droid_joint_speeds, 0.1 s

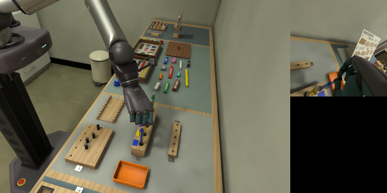R joints -32 71 -59 87 64 22 3, 662 -124 171, 4 -5 -100, 69 -72 6, 2, tips 18 34 106, 19 57 108, 6 44 66, -10 41 59, -22 40 53. Torso joints 823. Base. Camera 752 -544 649, -16 75 -64, 97 25 5

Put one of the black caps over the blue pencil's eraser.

[0.01, -0.02, 0.01, 0.02, 0.00, -0.02, -0.03, 1.00, 0.000, 0.000, 0.000, 0.000, 0.000, 0.000, 0.000, 0.000, 0.000, 0.000, 0.000, 0.000, 0.000, 0.000, 0.000, 0.000, 0.000, 0.000, 0.00]
